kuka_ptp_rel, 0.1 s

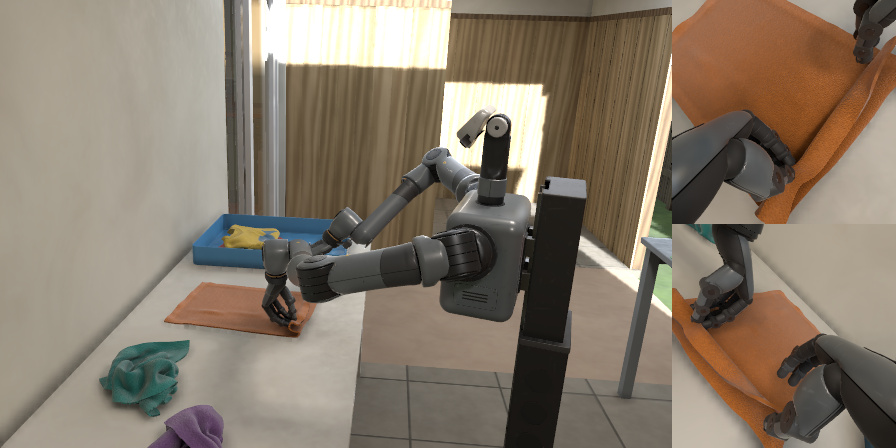R joints 87 75 -112 116 42 -26 65, 591 -174 877, 4 1 -100, 89 45 4, 47, tips 16 15 124, 26 79 125, 6 79 125, -15 79 121. L joints 69 34 -74 82 80 -72 60, 571 -3 831, -58 -12 -81, -82 11 57, 0, tips 18 -44 121, 25 -58 125, 6 -57 125, -13 -51 121. Torso joints 623. Base. Camera -96 1387 1605, 34 -89 -30, -93 -37 3

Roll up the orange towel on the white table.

R: PTP_REL {A1 -0.48, A2 0.19, A3 0.37, A4 0.05, A5 -1.03, A6 0.09, A7 0.56}
R: GRIP(47.9)
L: PTP_REL {A1 0.00, A2 -0.02, A3 0.00, A4 -0.06, A5 0.02, A6 0.01, A7 -0.05}
